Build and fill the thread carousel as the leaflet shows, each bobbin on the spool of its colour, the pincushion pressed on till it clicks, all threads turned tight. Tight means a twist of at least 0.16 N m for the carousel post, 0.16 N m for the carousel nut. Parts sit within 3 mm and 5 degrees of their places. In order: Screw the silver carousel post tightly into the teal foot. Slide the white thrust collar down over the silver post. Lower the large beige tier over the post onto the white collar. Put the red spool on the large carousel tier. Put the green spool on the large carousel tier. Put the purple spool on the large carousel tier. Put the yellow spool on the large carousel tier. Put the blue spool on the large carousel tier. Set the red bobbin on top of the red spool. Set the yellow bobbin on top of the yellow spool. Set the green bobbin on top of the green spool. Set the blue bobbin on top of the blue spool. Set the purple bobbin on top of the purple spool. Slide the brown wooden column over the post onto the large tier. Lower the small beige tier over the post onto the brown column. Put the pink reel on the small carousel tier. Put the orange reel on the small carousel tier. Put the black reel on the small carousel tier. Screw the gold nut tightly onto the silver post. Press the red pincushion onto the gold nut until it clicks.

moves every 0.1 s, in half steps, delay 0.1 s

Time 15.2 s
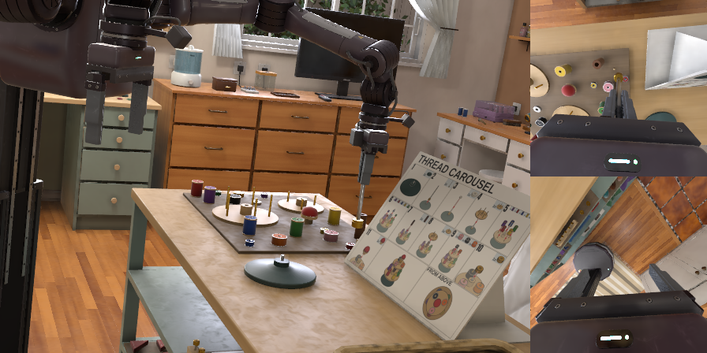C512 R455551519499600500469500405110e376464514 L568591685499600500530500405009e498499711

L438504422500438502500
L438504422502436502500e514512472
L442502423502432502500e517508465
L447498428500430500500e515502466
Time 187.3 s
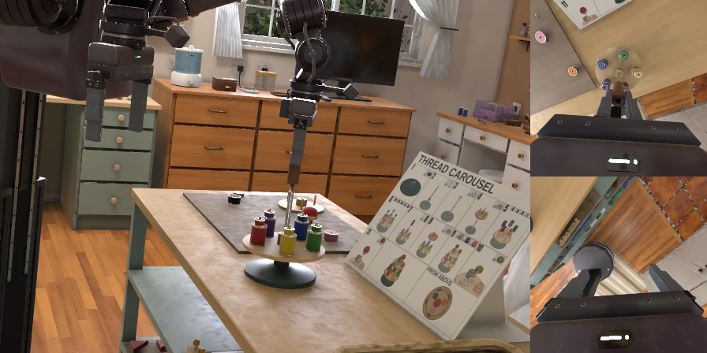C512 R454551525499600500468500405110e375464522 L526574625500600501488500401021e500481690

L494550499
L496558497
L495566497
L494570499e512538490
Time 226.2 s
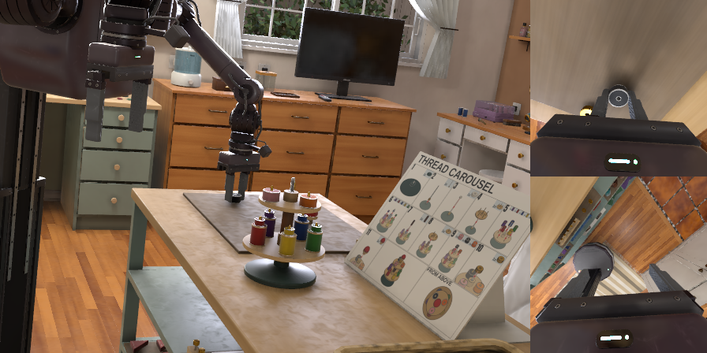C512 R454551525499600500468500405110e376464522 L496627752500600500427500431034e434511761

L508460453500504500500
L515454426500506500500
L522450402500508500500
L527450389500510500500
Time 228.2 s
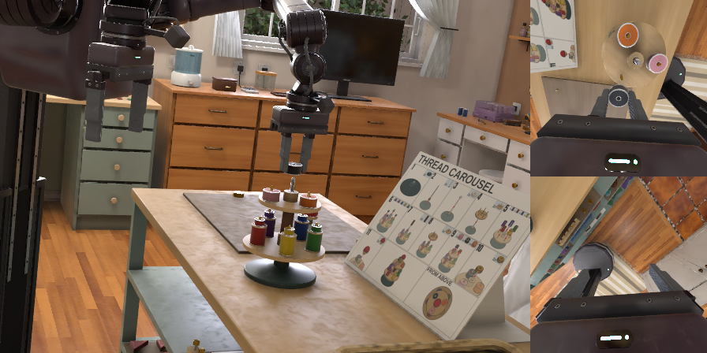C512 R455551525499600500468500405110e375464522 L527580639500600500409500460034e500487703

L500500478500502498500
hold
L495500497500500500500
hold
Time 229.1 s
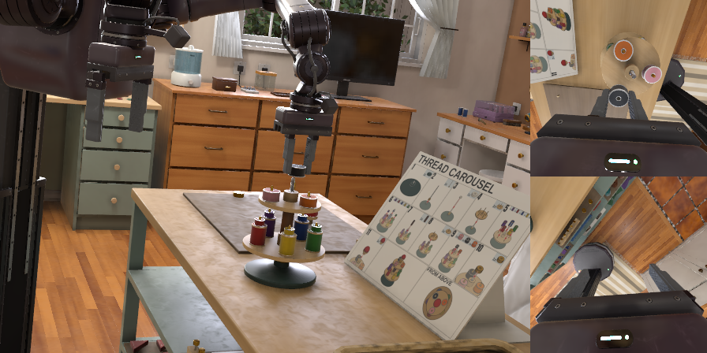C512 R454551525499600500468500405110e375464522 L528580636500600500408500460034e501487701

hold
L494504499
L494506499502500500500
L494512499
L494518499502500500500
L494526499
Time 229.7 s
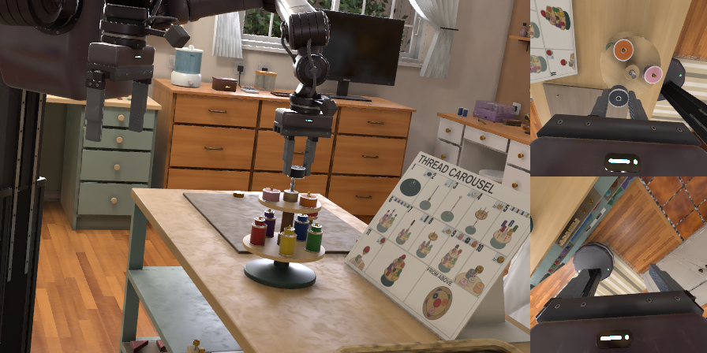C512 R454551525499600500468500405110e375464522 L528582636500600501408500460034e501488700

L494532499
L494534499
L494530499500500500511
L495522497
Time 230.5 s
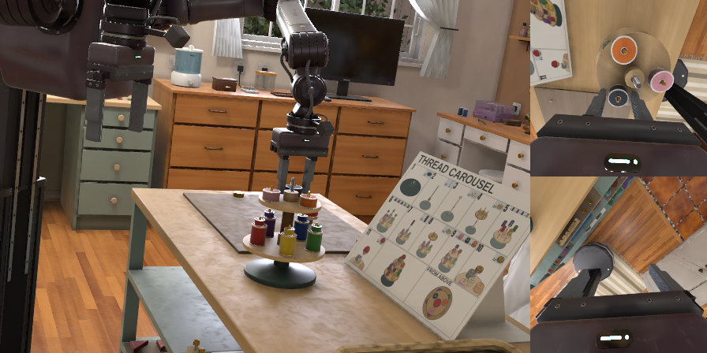C512 R454551525499600500468500405110e375464522 L528591637500600501408500461045e503493699

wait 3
L494488499
L495476503502498500500
L495466515502490500500
L492462531500480502500
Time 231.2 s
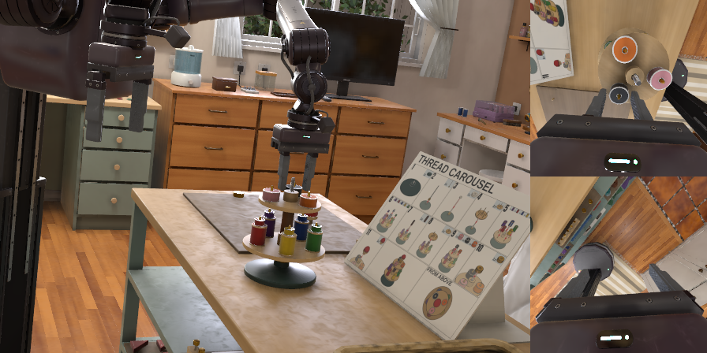C512 R454551525499600500468500405110e375464522 L528587637500600502409501459045e502491701

L490472557500468500500
L490490582500456500500e477504573
L490512600500446500500
L490530610500440500500
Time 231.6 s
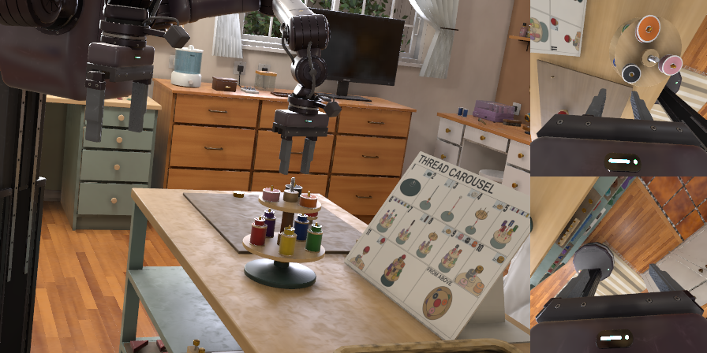C512 R454551525499600500468500405110e375464522 L527583652499600501423500436045e496491717

L488540620502436500500
L488540622502434500500
L488540622500434500500
L488540622500434500500
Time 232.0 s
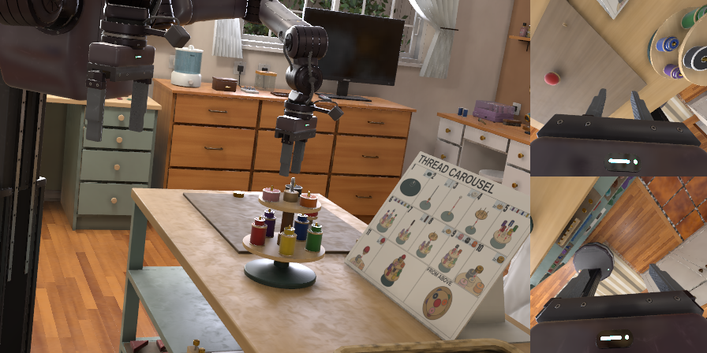C512 R455551525499600500468500405110e375464522 L526591679499600500463500407045e483500738

L486538618502436500500e444530554
L483536613502438500500e449522541
L476536607502440498500
L469536604502440498500
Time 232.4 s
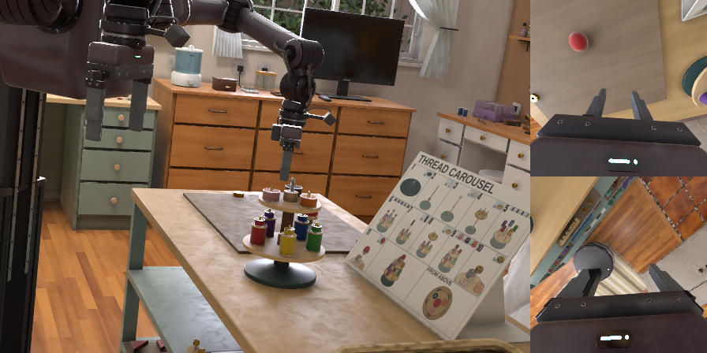C512 R454551525499600500468500405110e376464522 L524599705499600499511500401045e467507752

L461536604502440500500
L454536607500438500500
L447538610500436500500
L444538613502434500500
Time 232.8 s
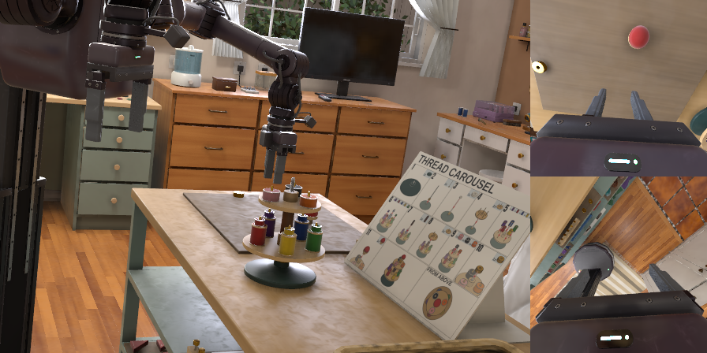C512 R454551525499600500468500405110e376464522 L516607728499600499555500416045e447513759

L444540613502434500500e472498507
L445540611502434500500
L448536604500436500500
L452534596500442498500
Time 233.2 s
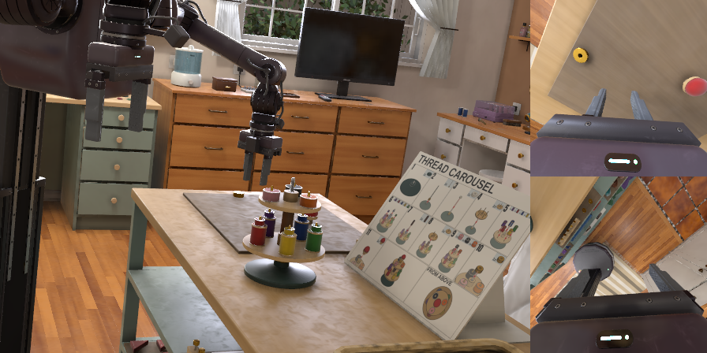C512 R454551525499600500468500405110e376464522 L505616754499600500589501454045e434514761

L459528580502452500500
L468522559502464500500
L479512534500478500500
L485506515500488500500
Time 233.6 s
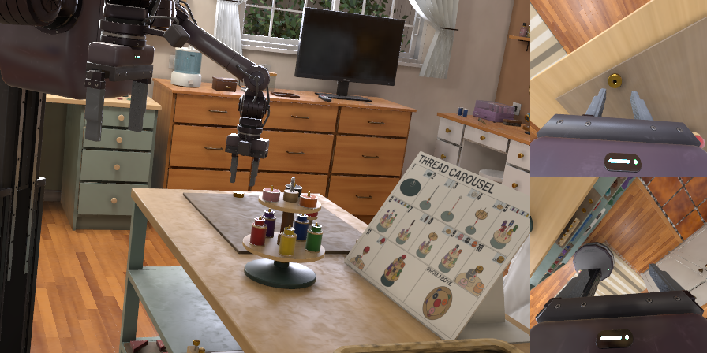C512 R454551525499600500468500405110e376464522 L498622770499600500599501485045e430514761

L491504502e541506498
L493502496
hold
hold
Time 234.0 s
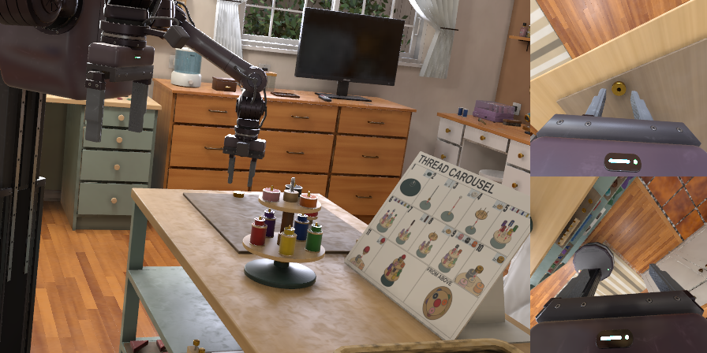C512 R454551525499600500468500405110e376464522 L498622772500600500599500488045e429515761

hold
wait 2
L493510494
L493520494e562488498
L495530497e572482496
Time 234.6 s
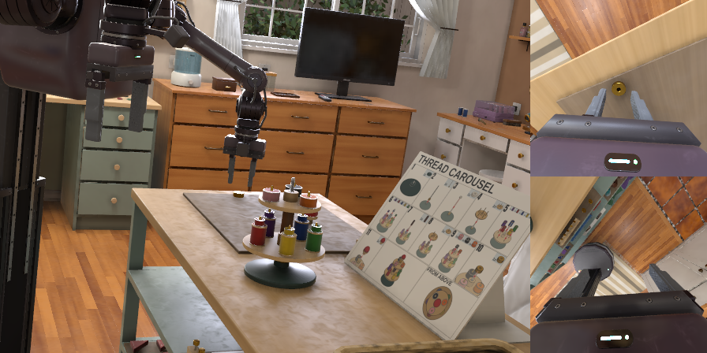C512 R454551525499600500468500405110e376464522 L498623772500600500599500488045e431514761

L495534497500500500460e575484495
L493526496500498500460e570492496
L493514494498500500460e558494493
hold
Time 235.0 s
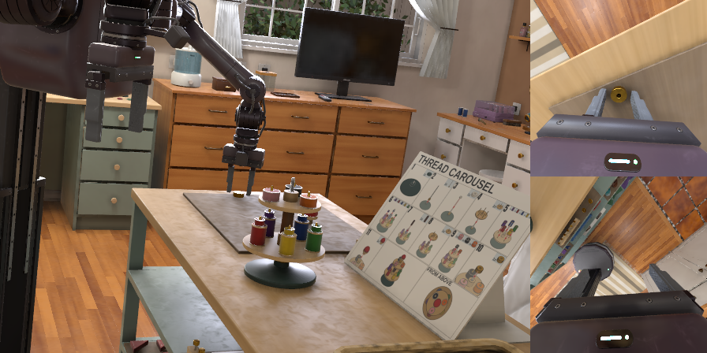C512 R455551525499600500468500405110e376464522 L498630772499600500599501489045e436512761

L493500496500500500460
L493500496500498500471
hold
hold
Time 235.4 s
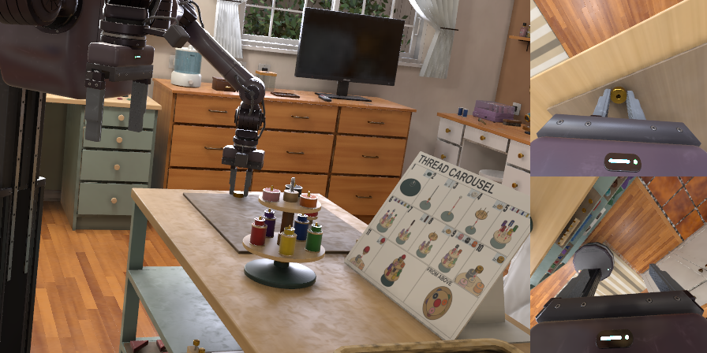C512 R454551525499600500468500405110e376464522 L498630772500600500599500489029e436512761

hold
L495492493
L497480485
L499468467500496500500
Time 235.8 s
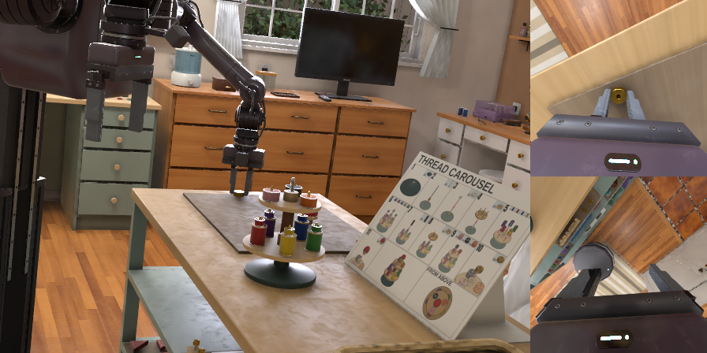C512 R454551525499600500468500405110e376464522 L498628771500600500599500489029e435512761

L502462447500492500500
L510458422500490500500
L514456399500488502500
L518456383500484502500
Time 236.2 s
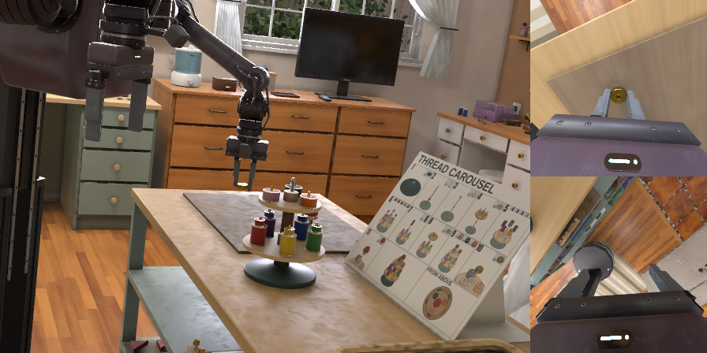C512 R454551525499600500468500405110e376464522 L501618755500600501600500496029e433511761

L521456376498484500500e569508494
L522458374498484500500e579506492
L520456373500482502500e597498487
L520456371500482502500
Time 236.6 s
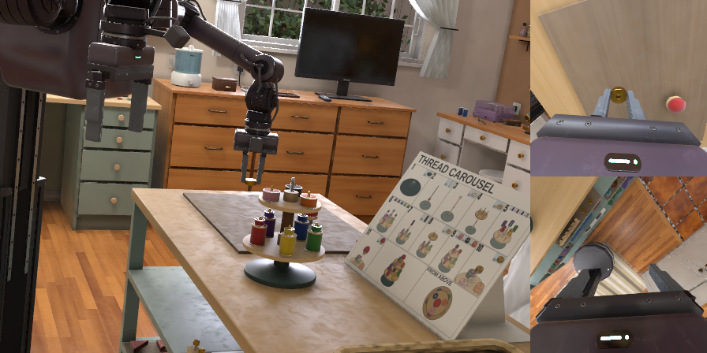C512 R454551525499600500468500405110e376464522 L506609728500600500600500509029e442513760

L522456372500482500500
L522458372500482500500
R491500492 L522456372498482500500
L520456371498482502500
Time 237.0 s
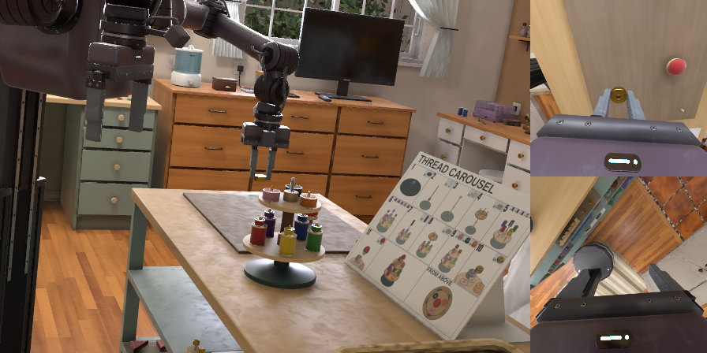C512 R455551525499600500468500405110e376464522 L512599700500600500598500522029e464509753

L520456371500482500500e615470427
L523456368500482500500e612456412
L522456370500482500500e600438398
L522456372500482500500e583432392
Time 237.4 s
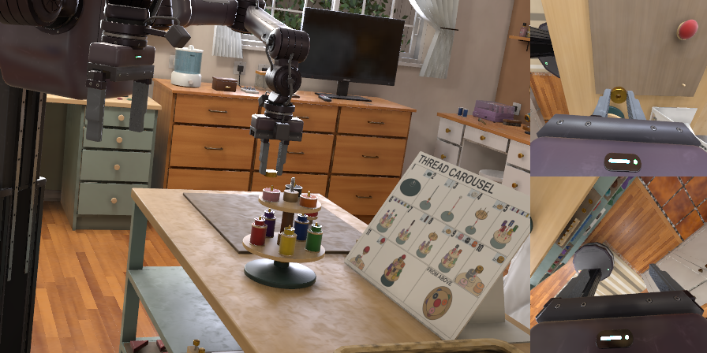C512 R455551525499600500468500405110e376464522 L517589672500600500594500535029e486499735

L521456376500482500500e567446391
L518460379500484500500e550450392
L518464383498486500500e539466396
L516468391498486500500e530478402
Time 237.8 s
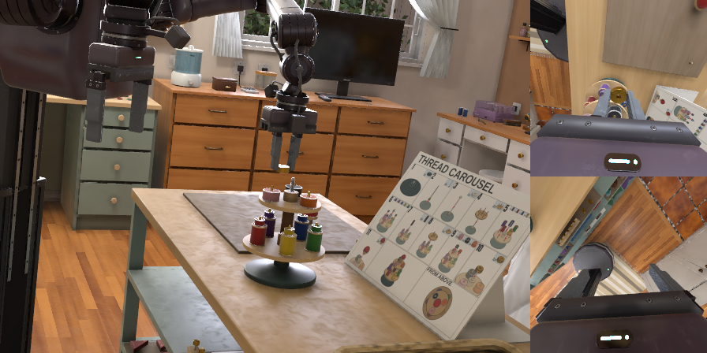C512 R455551525499600500468500405110e376464522 L523580646500600500589500546029e498487711

L514476399500486500500e519476404
L513482417500488500500e512484419
L509488436500492500500e510500443
L502496458498496500500e507506465
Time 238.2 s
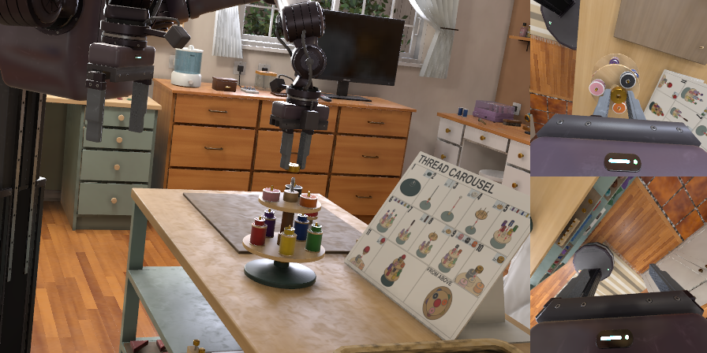C512 R455551525499600500468500405110e376464522 L526576628499600500584501554029e501483693

L498500477498498500500
L496500491500498498500
hold
L494502499500500500500
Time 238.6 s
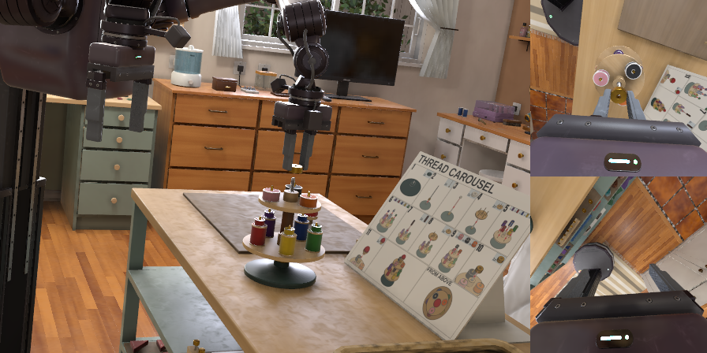C512 R455551525499600500468500405110e376464522 L526576625500600500583500555029e501483691

hold
hold
hold
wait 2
L496504497
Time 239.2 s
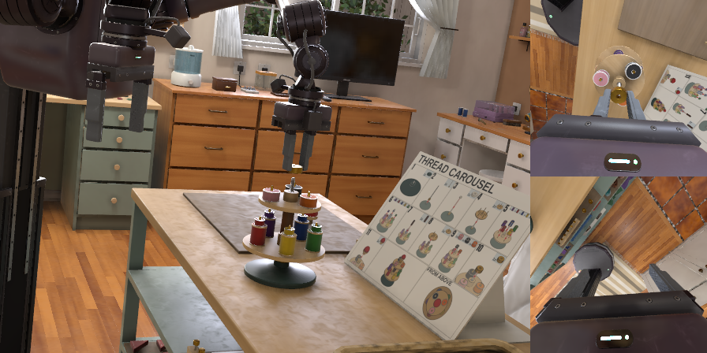C512 R455551525499600500468500405110e376464522 L526576625500600499584500555029e501483691

L496506499
L494512501
L494516501
L494520499
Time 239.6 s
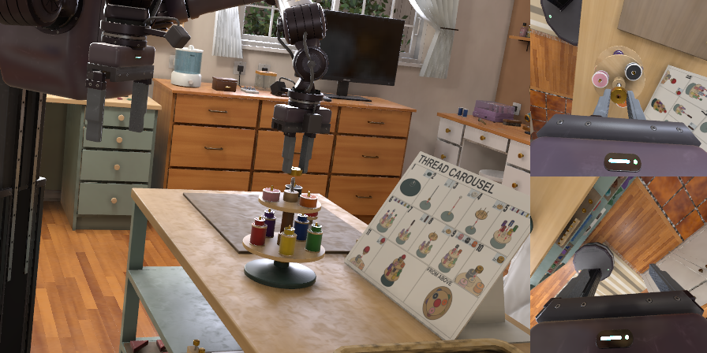C512 R455551525499600500468500405110e376464522 L526578626500600499584501555029e501484691

L496522499
L496522499
L494522499
L495520497
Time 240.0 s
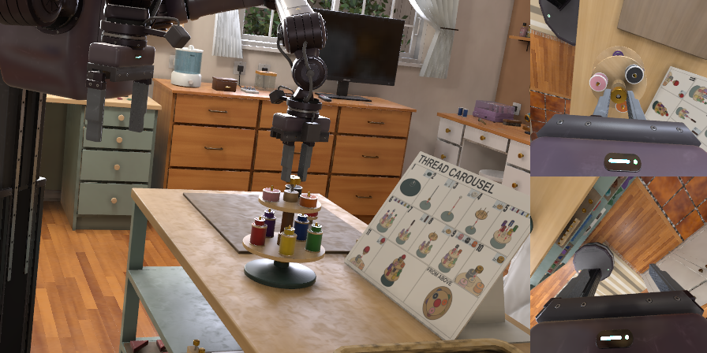C512 R455551525499600500468500405110e376464522 L526583626500600499584501555029e502486690

L494518499
L496512499
L496508497
hold
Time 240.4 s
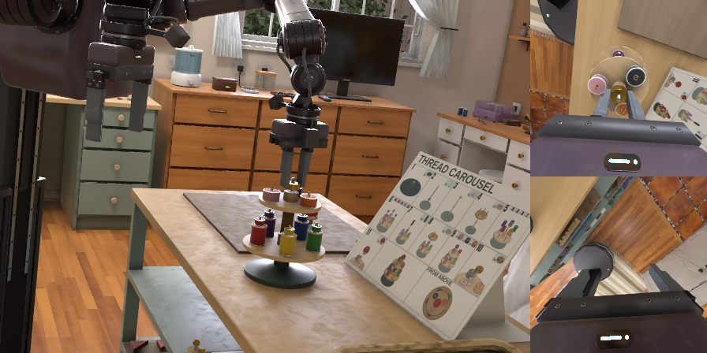C512 R454551525500600500468500405110e376464522 L526585626500600499584501555029e502488690

hold
L496508497500546500500
L496508497500592500500e496486489
L496508497500610500500e495480487
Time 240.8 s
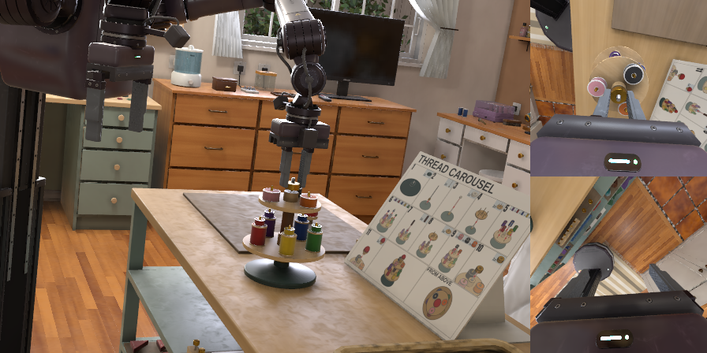C512 R454551525499600500468500405110e376463522 L526585626499600500597501525029e502485689

L496508497500612500500e495482487
L496506497500612500500e498496491
L496506497500612500500
L496506497500612500500e504512499
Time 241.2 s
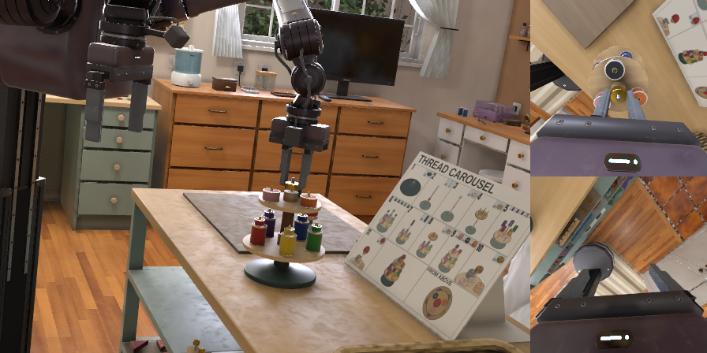C512 R454551525499600500468500405110e376464522 L526585626499600500583501444029e500481687

L495506495500612500500
L495506495500612500500e504510499
L495506497500610500500e504510499
L495506497500610500500e506514501
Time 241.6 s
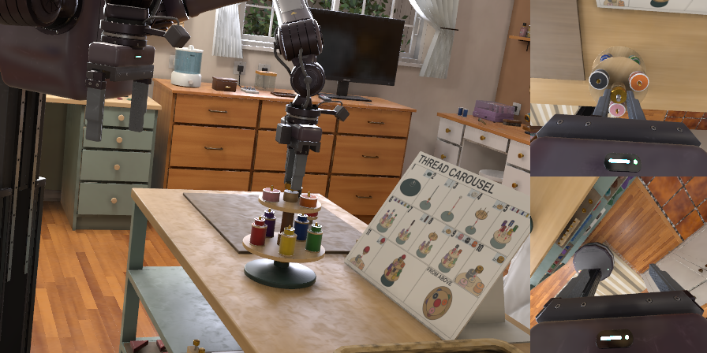C512 R454551525499600500468500405110e376464522 L526585626500600500515500401029e500481686

L495504497500612500500e505514503
L495504497500612500500
L495504497500612500500e502508498
L495504497500612500500e504510501
